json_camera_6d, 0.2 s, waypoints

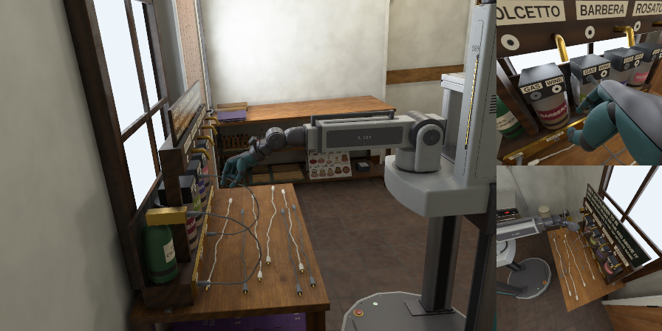R -72 62 1300, -39 90 -18, -73 -18 66, 14, tips 15 24 122, 15 70 123, 6 36 87, -9 32 78, -18 32 70. Base. Camera 798, -8 -94 -34
{"arm": {"position": [-0.072, 0.062, 1.300], "rotation": [-0.561, -0.390, -0.730, -0.731, -0.181, 0.658], "gripper": 0.014, "thumb": [0.015, 0.024, 0.122], "index": [0.015, 0.070, 0.123], "middle": [0.006, 0.036, 0.087], "ring": [-0.009, 0.032, 0.078], "little": [-0.018, 0.032, 0.070]}, "base": [0.000, 0.000, 0.000]}

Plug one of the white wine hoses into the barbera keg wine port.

{"arm": {"position": [-0.063, 0.103, 1.297], "rotation": [-0.463, -0.383, -0.800, -0.828, -0.135, 0.544], "gripper": 0.014, "thumb": [0.015, 0.024, 0.122], "index": [0.015, 0.071, 0.123], "middle": [0.006, 0.036, 0.087], "ring": [-0.009, 0.031, 0.077], "little": [-0.018, 0.032, 0.071]}, "base": [0.000, 0.000, 0.000]}
